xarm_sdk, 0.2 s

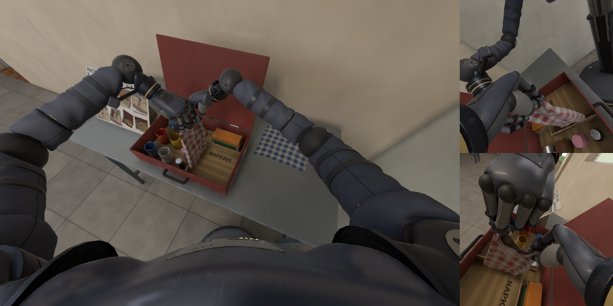R 577 107 270, -9 21 -97, 52 85 14, 0, tips 14 40 125, 25 48 125, 6 50 126, -10 43 56, -22 42 51. L 498 145 306, -1 -15 -99, 44 89 -14, 0, tips 14 -41 124, 25 -48 125, 6 -42 123, -10 -43 56, -22 -42 51. Base. Head -3 58. Camera 119 -3 727, 53 -3 -85, -5 -100 0
right.set_servo_cartesian([577.1, 106.9, 270.4, 172.0, -10.6, 150.2])
right.set_gripper_position(0)
right.move_thumb(14.1, 39.9, 124.8)
right.move_index(25.1, 48.3, 125.1)
right.move_middle(6.0, 49.7, 126.3)
right.move_ring(-10.4, 42.8, 56.1)
right.move_little(-21.9, 41.6, 51.0)
left.set_servo_cartesian([498.0, 144.6, 305.7, -171.7, 3.4, 153.9])
left.set_gripper_position(0)
left.move_thumb(14.3, -41.3, 123.5)
left.move_index(24.7, -48.2, 125.1)
left.move_middle(5.7, -42.4, 122.9)
left.move_ring(-10.0, -42.7, 55.7)
left.move_little(-21.8, -41.6, 50.7)
base.move(0.0, 0.0, 0.0)
head.move(-3.0, 58.1)

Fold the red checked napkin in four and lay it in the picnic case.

right.set_servo_cartesian([577.2, 106.5, 265.7, 172.0, -10.6, 150.1])
right.move_thumb(19.6, 76.8, 104.9)
right.move_index(18.1, 31.4, 116.8)
right.move_middle(4.1, 30.4, 114.1)
right.move_ring(-10.1, 42.4, 56.3)
right.move_little(-21.2, 40.8, 51.6)
left.set_servo_cartesian([498.2, 144.2, 301.0, -171.7, 3.3, 153.9])
left.set_gripper_position(4)
left.move_thumb(19.4, -73.3, 106.4)
left.move_index(18.0, -31.6, 116.4)
left.move_middle(3.8, -31.3, 115.3)
left.move_ring(-10.5, -42.2, 56.1)
left.move_little(-21.3, -41.4, 51.3)
head.move(-3.0, 57.9)
